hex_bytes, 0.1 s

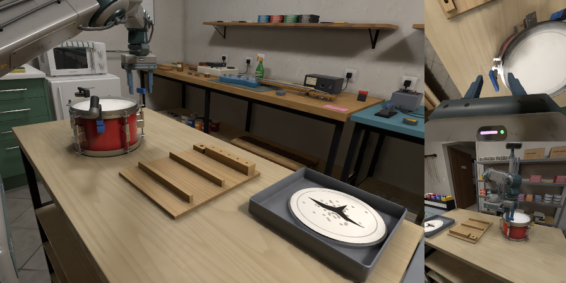R -244 192 932, 0 100 0, -85 0 -53, 56. Base. Camera 381, 2 37 93, 100 -6 0

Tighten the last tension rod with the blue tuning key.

8008008008008008007E1800800800
